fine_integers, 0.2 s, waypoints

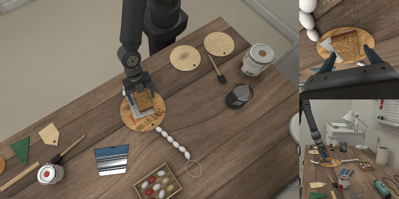R 337 -338 34, 39 -8 -92, 21 98 0, 88. Camera 637 -449 811, -33 16 -93, 54 84 -5
33706,-33768,3444,2826,27208,-557,8778

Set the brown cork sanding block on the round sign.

33701,-33774,5194,2799,27230,-598,8778
